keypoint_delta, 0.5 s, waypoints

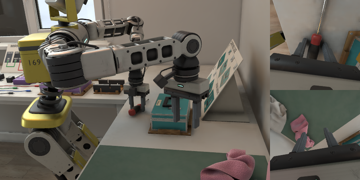R 117 352 699, 0 100 0, -73 0 68, 51. L -22 539 1224, 0 100 1, 89 1 -45, 47. Base. Camera 552, -2 34 94, 100 6 0

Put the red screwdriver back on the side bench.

L492431514500499499500499499 B500500500
